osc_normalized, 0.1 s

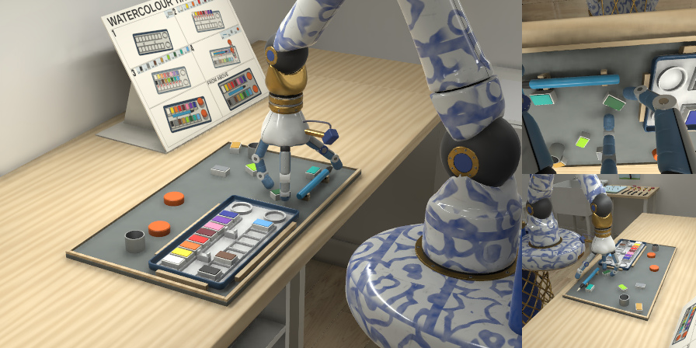R 426 -122 30, 0 0 -100, 57 82 0, 101, tips 0 -112 126, 28 16 146, -28 16 146. Base. Camera -178 1164 716, 41 -81 -42, -89 -45 0

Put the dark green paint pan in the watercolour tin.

[0.000, 0.000, 0.000, 0.000, 0.000, 0.000, -0.42, 0.000, 0.000, 0.000, 0.000, 0.000, 0.000, 0.000, 0.000, 0.000, 0.000, 0.000, 0.000]
